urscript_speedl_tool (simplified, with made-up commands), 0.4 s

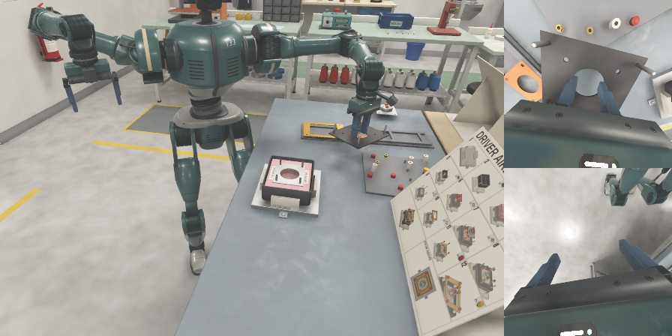R -455 369 888, 0 100 0, 89 0 46, 110. L 373 503 980, 1 100 -2, -82 0 -57, 38. Base. Camera 604, 0 56 83, 100 -1 0

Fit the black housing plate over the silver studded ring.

right: speedl(in_tool([0.000, 0.000, 0.000, 0.00, 0.00, 0.00]), a=5)
right: rq_move(0)
left: speedl(in_tool([-0.040, 0.275, -0.030, 0.00, 0.01, -0.75]), a=5)
left: rq_move(160)
set_base([0.000, 0.000, 0.000])
